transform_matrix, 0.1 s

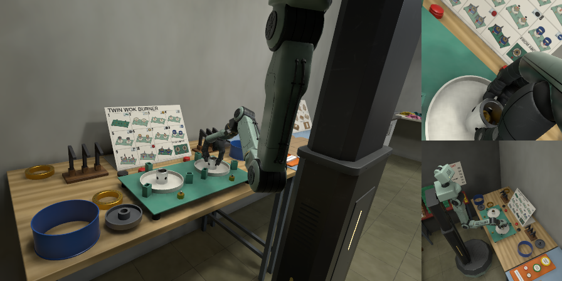R 459 -135 83, 0 0 -100, 98 18 0, 39, tips 19 25 149, 31 84 150, 8 83 150, -13 52 68. Base. Camera -289 588 503, 70 -65 -30, -65 -75 10
matrix: -0.180 0.984 -0.002 0.459 0.984 0.180 -0.003 -0.135 -0.003 -0.003 -1.000 0.083; gripper: 0.039; thumb: 0.019 0.025 0.149; index: 0.031 0.084 0.150; middle: 0.008 0.083 0.150; ring: -0.013 0.052 0.068
base: 0.000 0.000 0.000

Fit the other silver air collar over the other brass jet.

gripper: 0.040; thumb: 0.020 0.025 0.149
